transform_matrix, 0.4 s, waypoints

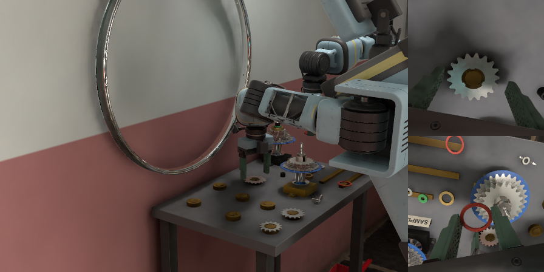R 405 -167 189, 1 -1 -100, -39 92 -1, 41. L 567 -99 36, 2 -1 -100, -32 -95 0, 85. Base. Camera -356 1330 620, 60 -76 -26, -79 -62 -1
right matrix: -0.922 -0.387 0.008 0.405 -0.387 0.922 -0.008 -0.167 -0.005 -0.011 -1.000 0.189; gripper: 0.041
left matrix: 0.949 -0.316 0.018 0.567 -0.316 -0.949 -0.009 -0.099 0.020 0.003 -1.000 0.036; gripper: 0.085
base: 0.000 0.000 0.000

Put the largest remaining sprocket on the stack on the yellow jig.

right matrix: -0.922 -0.388 0.007 0.409 -0.388 0.922 0.000 -0.115 -0.006 -0.003 -1.000 0.157; gripper: 0.029
left matrix: 0.948 -0.316 0.018 0.567 -0.316 -0.949 -0.010 -0.099 0.020 0.004 -1.000 0.036
